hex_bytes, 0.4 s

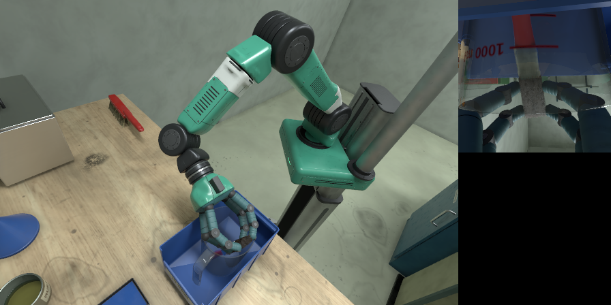R 91 456 217, 59 39 -71, 77 0 64, 25, tips 18 -24 146, 18 17 145, -18 21 146, -18 -20 146. Camera 1516, 10 69 72, 99 -15 0

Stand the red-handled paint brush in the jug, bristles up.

7FE8067F5800800800B978007E680280085F8098008478038007B5802
